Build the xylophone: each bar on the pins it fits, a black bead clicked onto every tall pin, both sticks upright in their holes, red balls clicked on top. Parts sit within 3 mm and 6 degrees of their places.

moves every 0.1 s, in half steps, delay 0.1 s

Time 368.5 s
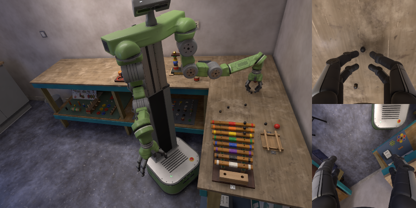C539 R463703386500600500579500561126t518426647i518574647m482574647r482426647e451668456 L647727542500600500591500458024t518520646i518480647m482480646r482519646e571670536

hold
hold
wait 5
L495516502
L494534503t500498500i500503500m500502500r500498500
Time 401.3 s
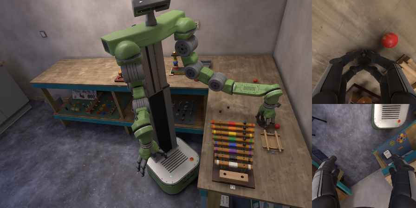C539 R463703386500600500579500561126t518426647i518574647m482574647r482426647e451668456 L635735461500600500534500406011t518513647i518486646m482492644r482506644e570673504

L499448502
L499432502
L497436501
L497452501
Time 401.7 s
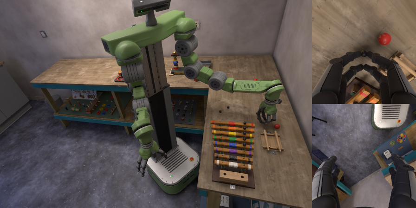C539 R463703386500600500579500561126t518426647i518574647m482574647r482426647e451668456 L635727461500600500534500406011t518513647i518486646m482492644r482506645e570670504

L499472502
L499488502
hold
hold
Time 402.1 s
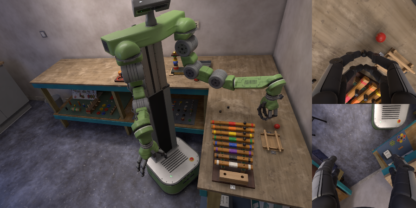C539 R463703386500600500579500561126t518426647i518574647m482574647r482426647e451668456 L635720461500600500534500406011t518513647i518486646m482492644r482506645e570667503

hold
hold
L497498501
hold
L497498501
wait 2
B500500499
B504496490
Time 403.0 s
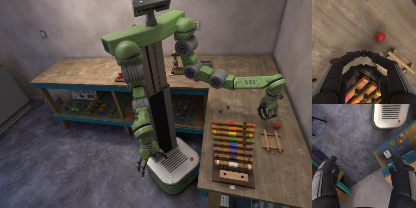C539 R463703386500600500579500561126t518426647i518574647m482574647r482426647e451668456 L634720461500600500534500406011t518513647i518486646m482492644r482506645e570667503

B509490473
B515483455
B519478443
L493498492 B521476439
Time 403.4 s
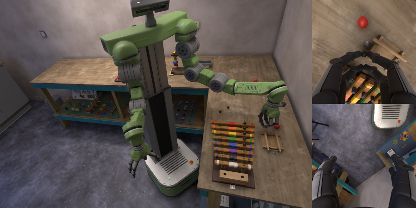C539 R450702382499600500584501554126t518426647i518574647m482574647r482426647e446668453 L628720440500600499525499403011t518513647i518486646m482492644r482506645e568667491

B519478444
B515483455
B509489472
hold
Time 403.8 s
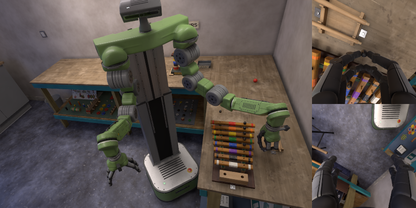C539 R426704374500600501592500540126t518426647i518574647m482574647r482426647e433668447 L610720405500600501509500400011t518513647i518486646m482492644r482506645e560667465

hold
hold
hold
hold
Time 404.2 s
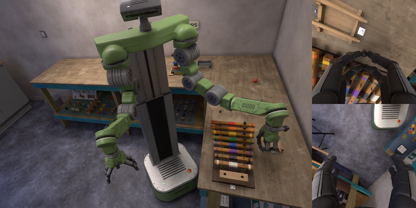C539 R426702376500600500592500540126t518426647i518574647m482574647r482426647e431668447 L610720406500600499509500400011t518513647i518486646m482492644r482506645e559667462

hold
hold
hold
hold
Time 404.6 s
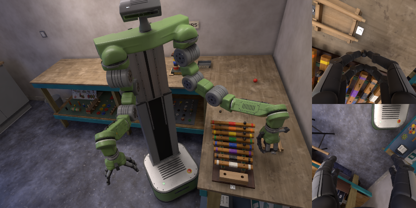C539 R425703375500600501592500539126t518426647i518574647m482574647r482426647e431668447 L610720404500600500509500400011t518513647i518486646m482492644r482506645e559667462

hold
L479494500500498500500
L454486498500494500500
L430480499500490500500
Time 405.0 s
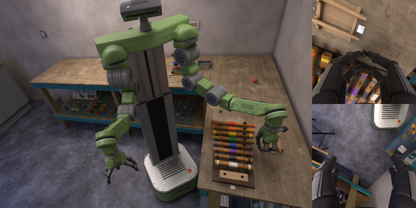C539 R425703375500600500592500539126t518426647i518574647m482574647r482426647e431668447 L607719405500600500510500401011t518513647i518486646m482492644r482506645e558668462

L416474501500488500500
L409474501502488501500
L413474501502488501500
L430480499501490503500
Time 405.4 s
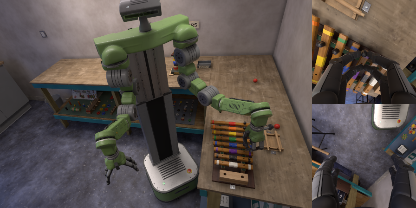C539 R425703375500600500592500539126t518426647i518574647m482574647r482426647e432668447 L589714405501600500519500402011t518513647i518486646m482492644r482506645e548670466

L446486499501492503500
L466492500
L479494500500498500500
L490496502500498500500
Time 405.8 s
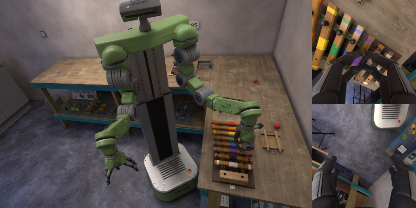C539 R425703375500600500592500539126t518426647i518574647m482574647r482426647e432668447 L579711404500600500523500403011t518513647i518486646m482492644r482506645e543670469

hold
hold
hold
hold
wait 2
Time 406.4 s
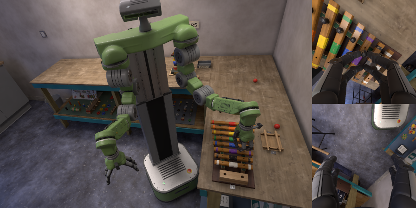C539 R425703375500600500592500539126t518426647i518574647m482574647r482426647e431668447 L579711404500600500524500403011t518513647i518486646m482492644r482506645e542670469

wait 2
L504502502
L507506499
L504512500
L502518501
L499522502
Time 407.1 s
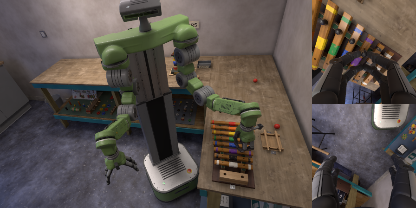C539 R425703375500600500592500539126t518426647i518574647m482574647r482426647e431668447 L580713404500600500524500403011t518513647i518486646m482492644r482506645e542670468

L499524502
L499522502
L499516502
L499508502
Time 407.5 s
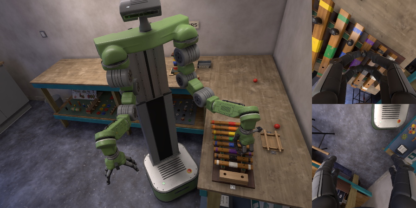C539 R425703375500600500592500539126t518426647i518574647m482574647r482426647e431668447 L580718404500600500524500403011t518513647i518486646m482492644r482506645e542673469

hold
hold
L498502504t500495498i500506498r500499499
L499504502t500498500i500502500m500501500r500499500
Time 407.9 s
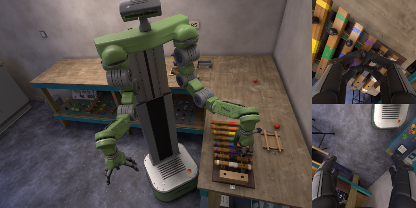C539 R425703375500600500592500539126t518426647i518574647m482574647r482426647e431668447 L580719404500600500524500403011t518513647i518486646m482492644r482506645e542674469

L499504502t500501500i500499500m500499500r500501500
Lt500501500i500499500m500498500r500501500
Lt500502500i500498500m500498500r500502500
Lt500503500i500498500m500497500r500503500
Lt500505500i500495500m500494501r500508501
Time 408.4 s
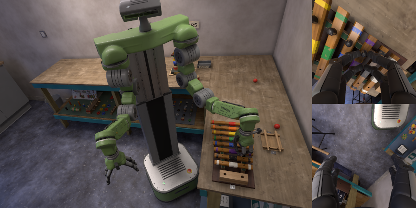C539 R425703375500600500592500539126t518426647i518574647m482574647r482426647e431668447 L580720404500600500524500403015t518515647i518484647m482491644r482507645e542674469

Li500496499m500492501r500510501
Lm500493501r500509501
L501498503i500499500m500495501r500506501
L501490503m500497501
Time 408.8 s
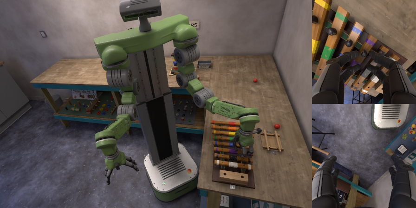C539 R425703375500600500592500539126t518426647i518574647m482574647r482426647e431668447 L579720404500600500524500403024t518520647i518480646m482483645r482516646e542674469

L501464503
L503436506
L517416516
L535418532499498502500
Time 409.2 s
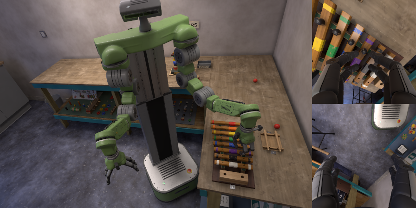C539 R425703375500600500592500539126t518426647i518574647m482574647r482426647e431668447 L580713404500600500524500403024t518520647i518480647m482481646r482519646e542671469

L559450554
L573488571
L575514581e515496535
L567524588501496498500e509504539
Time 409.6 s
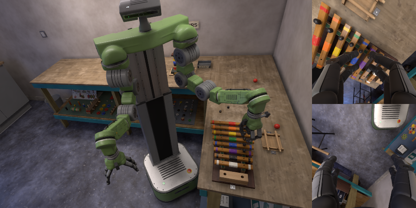C539 R425703375500600500592500539126t518426647i518574647m482574647r482426647e431668447 L591702414499600499525499403024t518520647i518480647m482481646r482519646e546663472

L558524592501482498500e503514540
L549524596501468498500e502518539
L540522600501462498500
L532520605501462498500
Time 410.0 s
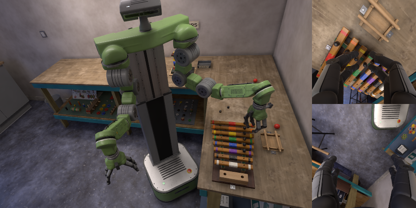C539 R425703375500600500592500539126t518426647i518574647m482574647r482426647e431668447 L605707434500600499537499407024t518520647i518480647m482481646r482519646e547666481

L526518609502462501500
L522514612502464501500
L518512611503466499500
L513510611503468499500
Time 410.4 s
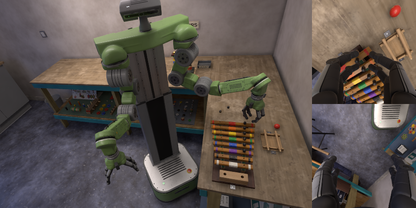C539 R425703375500600500592500539126t518426647i518574647m482574647r482426647e431668447 L611711457499600499561499421024t518520647i518480647m482481646r482519646e545669490

L509506611502468501500
L505504614500468500500
L502502615501470498500
L496504614503470499500
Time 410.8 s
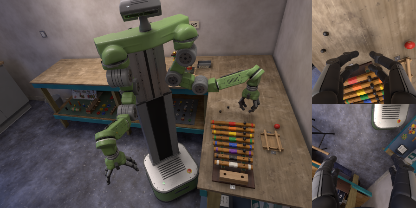C539 R425703375500600500592500539126t518426647i518574647m482574647r482426647e431668447 L614713480500600499578499438024t518520647i518480647m482481646r482519646e541671497

L482506610502468501500
L460512597502466501500
L430524563502466501500
L409534526503470499500
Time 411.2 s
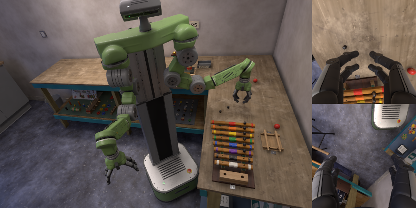C539 R425703375500600500592500539126t518426647i518574647m482574647r482426647e431668447 L610715503500600499591499458024t518520647i518480647m482481646r482519646e535672501

L397536493502476501500
L399536473502482501500
L410536465502486501500
L427530468501490503500e426516503
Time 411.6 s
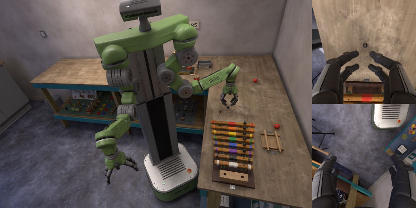C539 R425703375500600500592500539126t518426647i518574647m482574647r482426647e432668447 L590722504501600499597499476024t518520647i518480647m482481646r482519646e515677500

L450522475499494502500
L471514487499496502500
L487506495
hold
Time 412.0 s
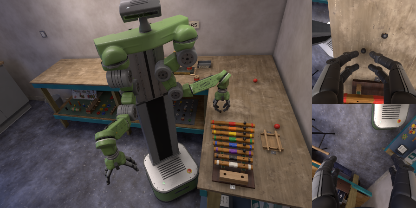C539 R425703375500600500592500539126t518426647i518574647m482574647r482426647e432668447 L578727499501600500598499482024t518520647i518480647m482481646r482519646e502679501

hold
hold
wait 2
L503500499
hold
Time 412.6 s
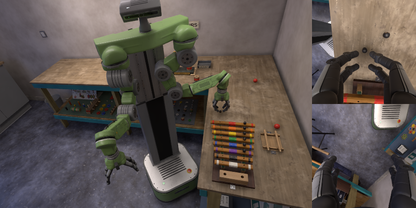C539 R425703375500600500592500539126t518426647i518574647m482574647r482426647e431668447 L577727499500600500598500482024t518520647i518480647m482481646r482519646e502679501

hold
L499500502
hold
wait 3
L500502500
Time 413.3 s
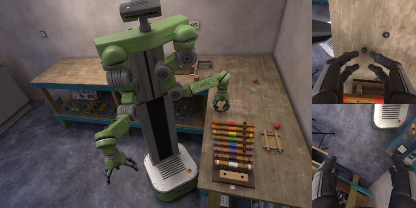C539 R425703375500600500592500539126t518426647i518574647m482574647r482426647e431668447 L578727499500600500598500482024t518520647i518480647m482481646r482519646e502679501

L500518500
L501532498t500496499i500503500m500502500r500498500
L501538498t500494499i500505500m500504500r500496500
L501534498t500494500i500505500m500504500
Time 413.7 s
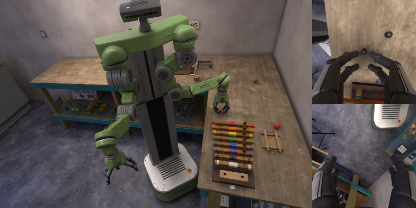C539 R425703375500600500592500539126t518426647i518574647m482574647r482426647e431668447 L578732498500600500598500482021t518518647i518481647m482481646r482518646e502681501

L500520500t500495500i500505500m500504500r500496500
L501506503t500496500i500505500m500504500r500496500
Lt500500499i500501500m500504500r500496500
L499502502t500498499i500503499m500501500r500499500
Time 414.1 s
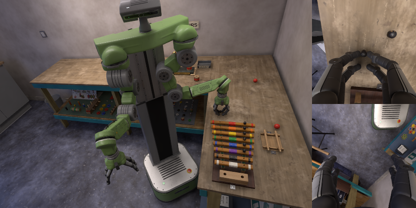C539 R425703375500600500592500539126t518426647i518574647m482574647r482426647e432668447 L578735498500600500598500482012t518513647i518485647m482486646r482514646e502683501

Lt500494498i500507497m500505498r500495498
Lt500493498i500508497m500505497
Lm500505498r500495498
hold
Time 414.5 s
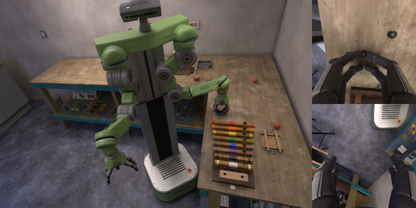C539 R425703375500600500592500539126t518426647i518574647m482574647r482426647e431668447 L578735498500600500598500482011t518513646i518485646m482491644r482509645e501683501

L501496503
L501474503
L500446500
L501420498
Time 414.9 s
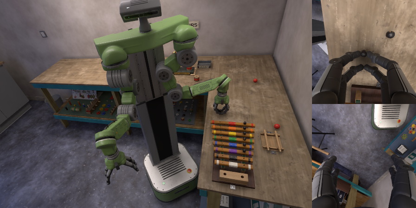C539 R425703375500600500592500539126t518426647i518574647m482574647r482426647e431668447 L578732498500600500598500482011t518513646i518485646m482493644r482508644e502682501

L507408499
L540430497
L576462493
L598482498
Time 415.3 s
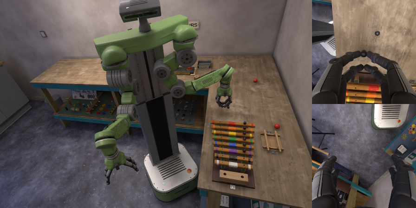C539 R425703375500600500592500539126t518426647i518574647m482574647r482426647e432668447 L583716497500600500598500482011t518513646i518485646m482493644r482508644e507675501

L605488504
L601490493
L592492472500502500500
L571494447501514498500
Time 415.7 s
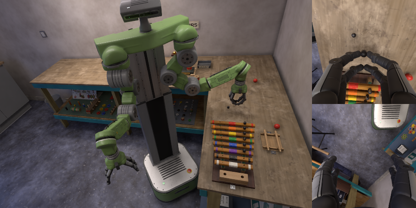C539 R425703375500600500592500539126t518426647i518574647m482574647r482426647e431668447 L605713495499600500598501482011t518513647i518485646m482493644r482508644e529673500

L551494425499526497500
L533494409499534497500
L520496399501536498500e533486472
L508498396500536500500
